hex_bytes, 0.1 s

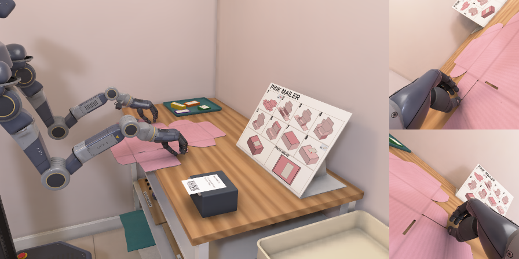R -67 548 1113, 37 91 16, 84 -41 36, 10, tips 15 34 124, 21 60 125, 4 60 125, -12 61 122, -28 62 109. L -218 549 1466, 36 92 16, -93 37 -6, 11, tips 15 -34 124, 21 -60 126, 4 -60 125, -12 -60 122, -28 -62 109. Base. Camera 1419, 0 38 93, 100 0 0

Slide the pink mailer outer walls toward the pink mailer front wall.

8028227B18067FB7EEBCD7FE7D880080082080080081F8008008208007FF8218007FD7E67A9800800800A9E80288A7FB8007938008007A17FF8007938008007A0806800800800
